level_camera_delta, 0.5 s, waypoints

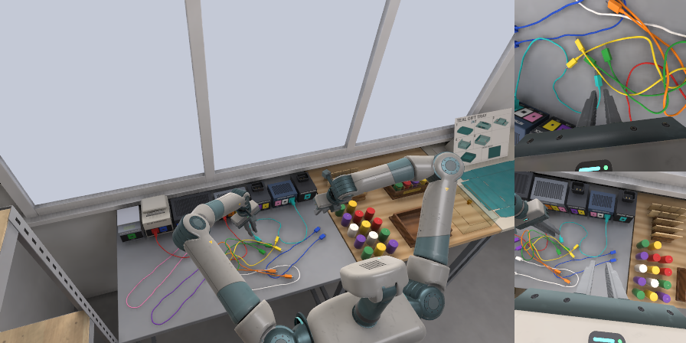R 292 1057 840, -11 93 34, 95 0 30, 25. L 19 1301 901, 23 97 3, -72 19 -66, 16. Base. Camera 1348, 2 71 71, 100 -3 0

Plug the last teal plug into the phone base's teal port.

R500500500 L505528504501500501500 B500500500
